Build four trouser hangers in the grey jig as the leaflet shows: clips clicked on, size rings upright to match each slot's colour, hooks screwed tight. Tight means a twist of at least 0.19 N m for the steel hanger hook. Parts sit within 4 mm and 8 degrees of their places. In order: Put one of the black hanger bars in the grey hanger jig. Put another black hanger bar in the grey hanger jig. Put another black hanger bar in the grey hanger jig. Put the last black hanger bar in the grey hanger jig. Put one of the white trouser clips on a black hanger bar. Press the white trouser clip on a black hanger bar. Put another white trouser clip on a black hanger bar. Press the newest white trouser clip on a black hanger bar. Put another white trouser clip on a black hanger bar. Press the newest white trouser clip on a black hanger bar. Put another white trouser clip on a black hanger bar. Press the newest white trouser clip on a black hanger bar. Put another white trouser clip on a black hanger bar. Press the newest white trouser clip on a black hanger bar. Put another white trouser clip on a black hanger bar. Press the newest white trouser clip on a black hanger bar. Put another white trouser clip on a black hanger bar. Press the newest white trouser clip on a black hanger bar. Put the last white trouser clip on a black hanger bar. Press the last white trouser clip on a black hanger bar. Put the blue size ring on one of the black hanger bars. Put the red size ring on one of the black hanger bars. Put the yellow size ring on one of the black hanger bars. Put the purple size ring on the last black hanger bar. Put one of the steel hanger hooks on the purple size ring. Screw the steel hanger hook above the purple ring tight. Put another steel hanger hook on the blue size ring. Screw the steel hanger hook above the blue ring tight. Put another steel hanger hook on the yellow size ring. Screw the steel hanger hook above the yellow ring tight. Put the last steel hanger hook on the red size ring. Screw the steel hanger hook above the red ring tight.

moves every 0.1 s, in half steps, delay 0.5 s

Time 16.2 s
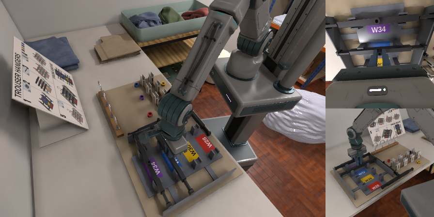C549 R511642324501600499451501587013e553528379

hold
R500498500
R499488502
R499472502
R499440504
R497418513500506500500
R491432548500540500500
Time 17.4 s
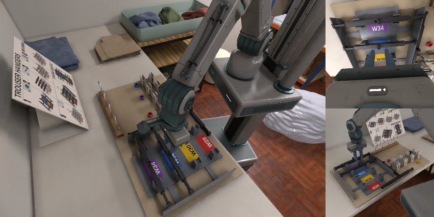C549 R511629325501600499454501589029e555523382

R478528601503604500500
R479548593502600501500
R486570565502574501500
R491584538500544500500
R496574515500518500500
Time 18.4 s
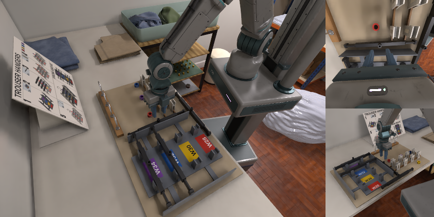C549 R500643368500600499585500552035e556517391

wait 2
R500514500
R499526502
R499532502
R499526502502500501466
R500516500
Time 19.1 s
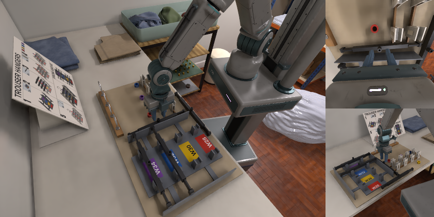C549 R500647368500600500586500551035e553520389

R500508500500500500500
hold
R500504500
R500492500
R500474500
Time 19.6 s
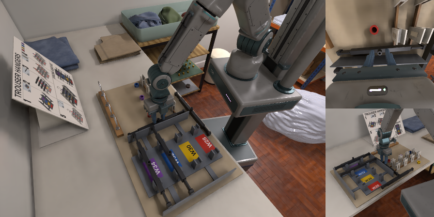C549 R500653369500600500586500551017e550523387

R500438500
R500406500
R501380498
R505376496500494500500
R525402471500466500500
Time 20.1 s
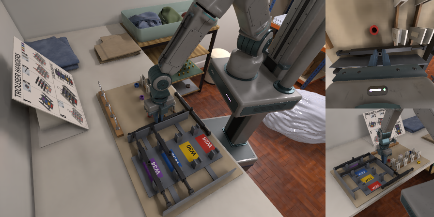C549 R500653368500600500586500551013e550523387

R545438444500434500500
R560472422503410500500
R564488416500400500500
R567498415500398500500
R566504417500398500500
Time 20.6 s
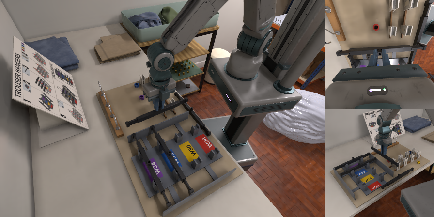C549 R500629368499600500585501552013e561512394

R566516417500396500500
R561532423498400499500
R548554441498420499500
R530568460500446500500
R513564480500472500500
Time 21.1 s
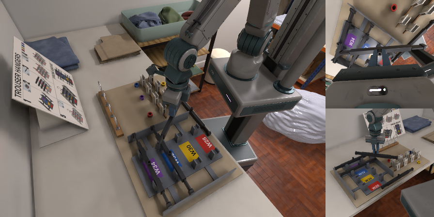C549 R515621351499600500528500596013e569508396

R503544492
R500522500
hold
hold
hold
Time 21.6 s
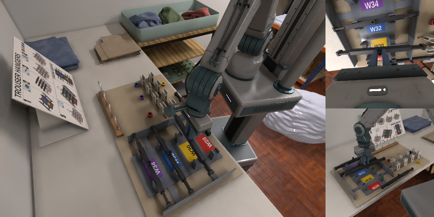C549 R528631334499600500455500590013e566513388

hold
R499504502501500498500
R497508500
R497512500503500500500
R498512499
R500512500
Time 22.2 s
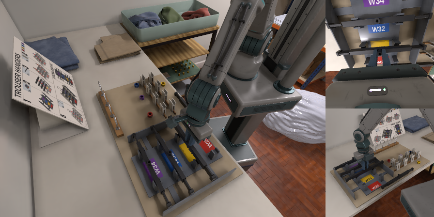C549 R529637333500600499452500587013e564516385

R499512502
R499512502
R500512500
R500510500
hold
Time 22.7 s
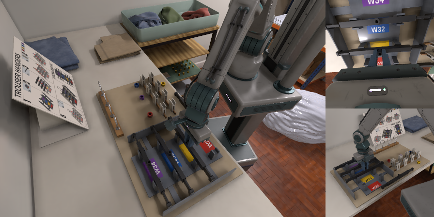C549 R529639333500600501452499587013e563517384

hold
R500500500500500500500
hold
hold
hold
R500500500500500500516
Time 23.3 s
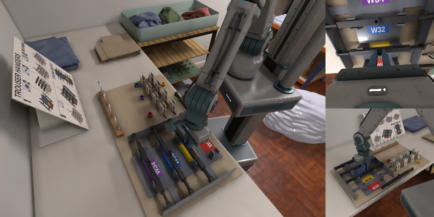C549 R529642333500600501452500587013e562518383

hold
hold
hold
R500496500
R500484500
R499464502
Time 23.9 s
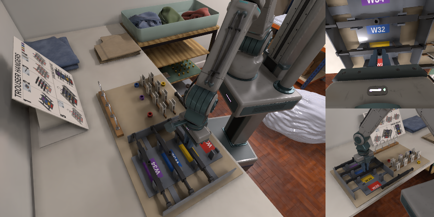C549 R529642333500600501452500587013e562518383

R500432503
R505420524
R515442569
R523476611500502500506
R526496631
R527498632
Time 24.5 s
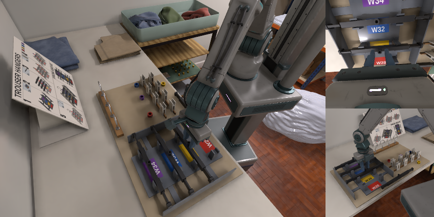C549 R529638333500600501452499587029e563517384

R527500632
R528510627
R526532618500500500500
R520558596
R511582561
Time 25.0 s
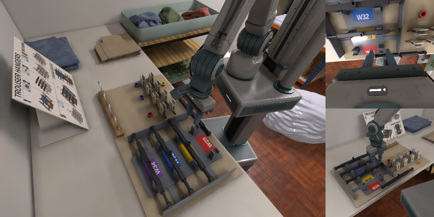C549 R532627355499600500452500588035e571505400

R505588529
R503570510
R502542504
hold
hold
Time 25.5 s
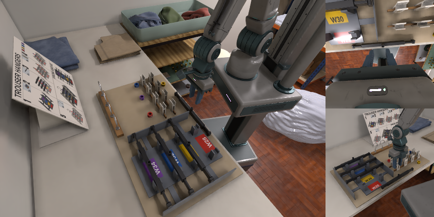C549 R538635384499600499452500588035e575500413

hold
R500500500
hold
hold
R498512499
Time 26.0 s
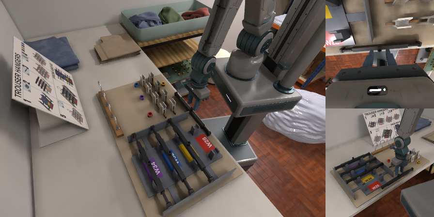C549 R538648386500600500452500588035e563506405

R498524499498500499500
R500532500
R499528502500500500466
R502518501
R500506500
hold
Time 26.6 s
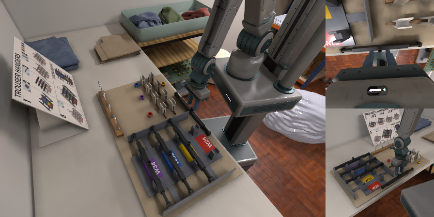C549 R538649386499600500452500588035e563507405

R500500500
R500488500
R501470498
R502438491
R505416476
R510424437
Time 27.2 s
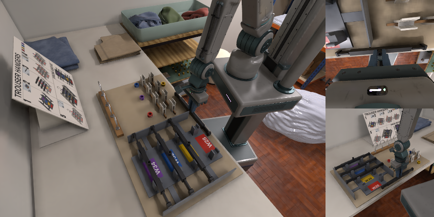C549 R538653386500600500452500588013e558510402

R518450398
R520478372
R521492367
R522500376
R520502389
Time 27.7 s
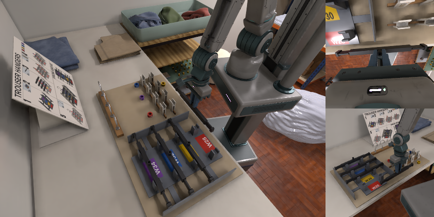C549 R539640383500600500452500588013e567504407

R514504420
R508504450
R503504477
hold
R500500500
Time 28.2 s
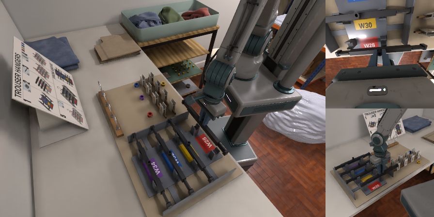C549 R545636352500600500452500588013e573505397

hold
hold
hold
R500502500500498500500
R500506500
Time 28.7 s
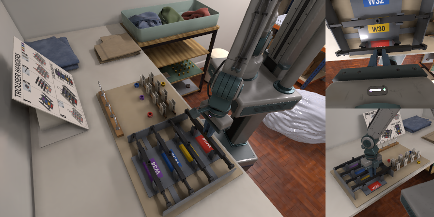C549 R547637343500600500452500588013e573509390

R500510500
R499512502
R499512502
R500512500
R500512500
R500512500
R500510500
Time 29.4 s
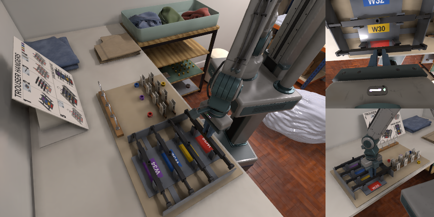C549 R546638343500600500451500587013e573509390

R500506500
hold
hold
R500500500500500500516
hold
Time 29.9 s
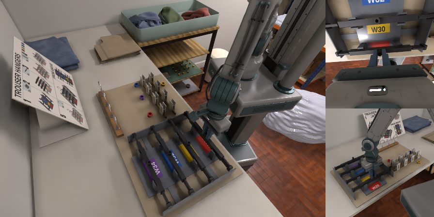C549 R546641343500600500451500587013e572511388

hold
hold
R500498500
R500484500
R499464502
R498434506
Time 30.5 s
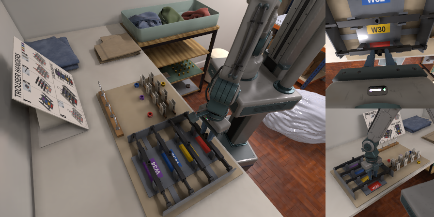C549 R546642343500600500451500587029e571511387

R491418518
R469436554
R444470593501500498520
R431494616
R430500618
R433500617
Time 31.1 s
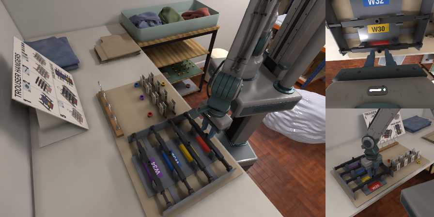C549 R546635343500600500451500587029e574508391

R430500618
R430500618
R430504618
R431510616
R435524609
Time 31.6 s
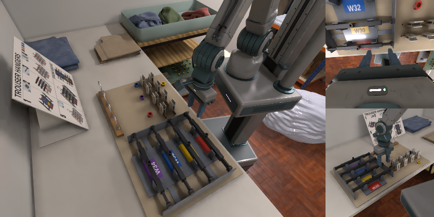C549 R533627364500600500451500587049e573502406

R448548588
R465566562499500502500
R481562531
R494544511
R500520500
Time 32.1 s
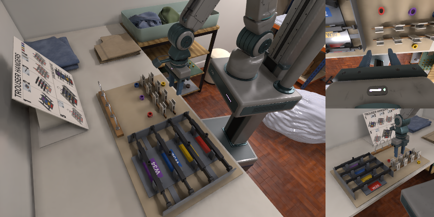C549 R515628393500600500451500587049e567502417

hold
R500500500
hold
hold
hold
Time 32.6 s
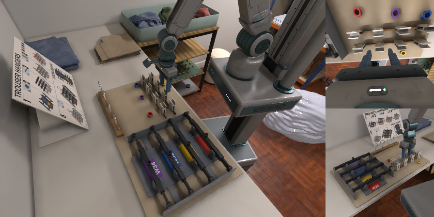C549 R507641407500600499451501587049e553508419

R500514500
R500528500501502498500
R500538500
R500532500500500500460
R500520500499500502460
R500508500500500500460
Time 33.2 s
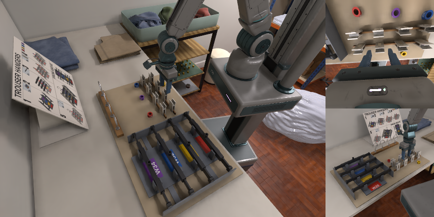C549 R507641407500600499451500587049e553508419

R500502500502500501490
R500500500502500501490
R500486500500500500490
R500464500
R501426498
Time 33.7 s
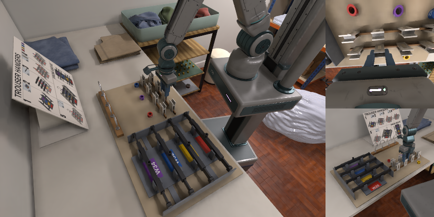C549 R507648407500600500452500588029e547512417

R506402489
R527404455
R550428415
R567460383
R572484374500500500500
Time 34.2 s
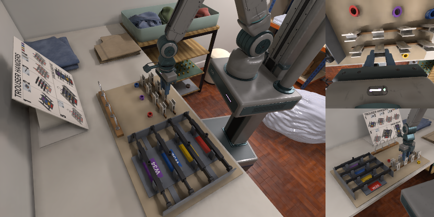C549 R507644407500600500452500588030e550510418

R573498372
R573500372
R576500372
R574500373
R573498372
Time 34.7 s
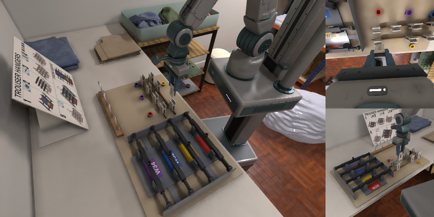C549 R517626389500600500452500588030e568501417

R573498372e520516437
R574500370
R573502372
R568506378
R563512392
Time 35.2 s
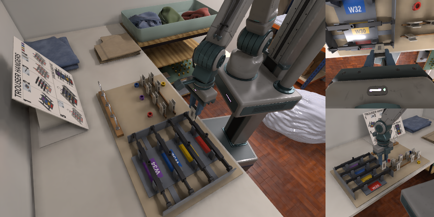C549 R535626361500600500452500588030e574502405

R547520422
R525522454
R508514483
R501506496
R500500500
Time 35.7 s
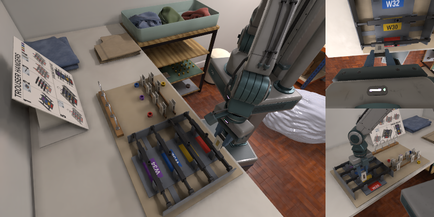C549 R553626329500600500452500588030e579508389

hold
hold
R500508503497500500500
R502518501
R502530501
R500534500
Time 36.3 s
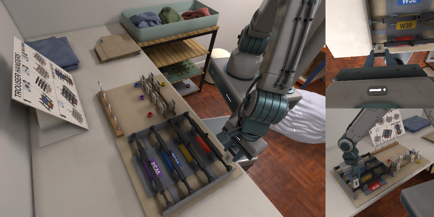C549 R560630318500600500452500588030e580512381

R499538502
R500534500
R500528500
R500520500500498500511
hold
R500504500
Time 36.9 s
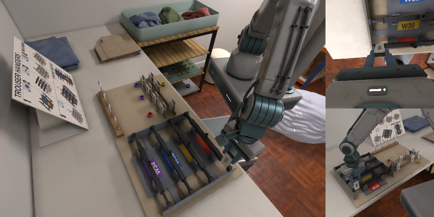C549 R561635318500600499452501588030e579514379

R500500500
R500498500
R500486500
R499474504498500499540
R491468518498500499540
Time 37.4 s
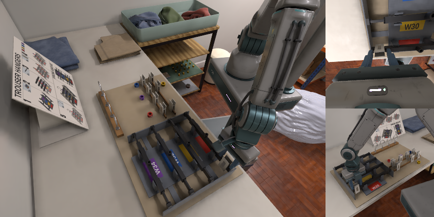C549 R560641318500600499451501587041e578517375

R483472535498500499540
R476482547498500499524
R473494552
R476506545498502499500
R483514532
R492522517
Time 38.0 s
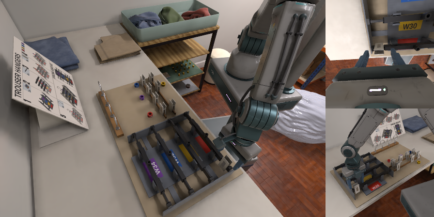C549 R560638318500600498451502587064e578515378

R497526508
R500526500
R500526500
R500528500
hold
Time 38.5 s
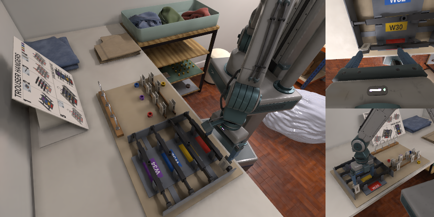C549 R554636329501600496452504588104e575511385

hold
R500512500
R500494500
R500456500
R496420509
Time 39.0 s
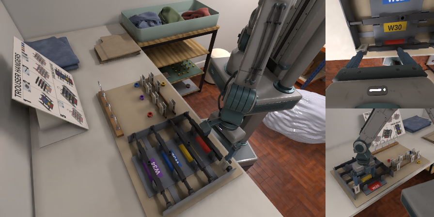C549 R554638330501600496452504588104e574512384

R475426546
R449462587500500500460
R432490612503500500460
R428498616503500500460
R431500616503500500478
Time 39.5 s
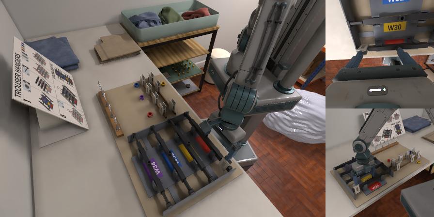C549 R553636330501600497452503588104e575511386

R431500616
R431500616503500502500
R431502616
R431508613
R435520609
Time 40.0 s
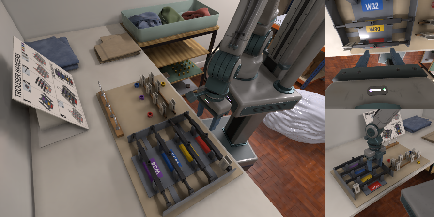C549 R541626350501600497452503587062e575503402

R451550581503500500500
R471574548
R487572520
R497550508
R500522503
